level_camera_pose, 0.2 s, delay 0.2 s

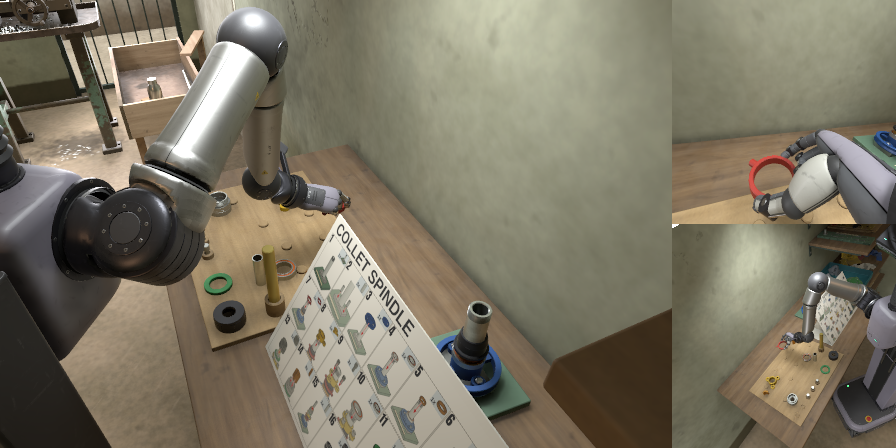R -15 605 830, 17 74 65, 97 0 -25, 35, tips 12 6 104, 12 70 105, 6 37 54, -8 34 49. Base. Camera 730, -1 62 78, 100 1 0
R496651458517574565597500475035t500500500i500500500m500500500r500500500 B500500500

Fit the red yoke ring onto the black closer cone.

R515632447547574548572500431020t501523497i502478496m500501498r500501498
